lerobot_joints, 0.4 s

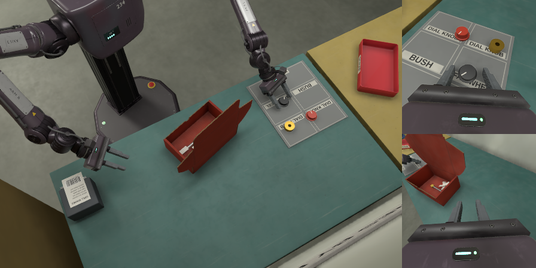R joints -16 137 -30 123 30 9 -75, 503 -312 965, 67 47 -57, 57 -82 0, 32. L joints 73 57 -97 79 -20 -21 -77, 696 359 803, 74 3 -67, 4 -100 0, 66. Torso joints 663. Base. Camera 989 -393 2078, -31 28 -91, 70 71 -2
{"right_j1.pos": -15.6, "right_j2.pos": 137.1, "right_j3.pos": -30.4, "right_j4.pos": 122.6, "right_j5.pos": 29.6, "right_j6.pos": 8.7, "right_j7.pos": -75.4, "right_grip.pos": 29, "left_j1.pos": 72.8, "left_j2.pos": 57.0, "left_j3.pos": -97.0, "left_j4.pos": 79.2, "left_j5.pos": -20.1, "left_j6.pos": -21.1, "left_j7.pos": -77.4, "left_grip.pos": 60, "t1.pos": 662.9, "forward.pos": 0.0, "left.pos": 0.0, "turn_left.pos": 0.0}

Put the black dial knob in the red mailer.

{"right_j1.pos": -15.6, "right_j2.pos": 137.1, "right_j3.pos": -30.4, "right_j4.pos": 122.6, "right_j5.pos": 29.6, "right_j6.pos": 8.7, "right_j7.pos": -75.4, "right_grip.pos": 29, "left_j1.pos": 72.8, "left_j2.pos": 57.0, "left_j3.pos": -97.0, "left_j4.pos": 79.1, "left_j5.pos": -20.2, "left_j6.pos": -21.1, "left_j7.pos": -77.4, "left_grip.pos": 46, "t1.pos": 662.9, "forward.pos": 0.1, "left.pos": 0.2, "turn_left.pos": 0.0}
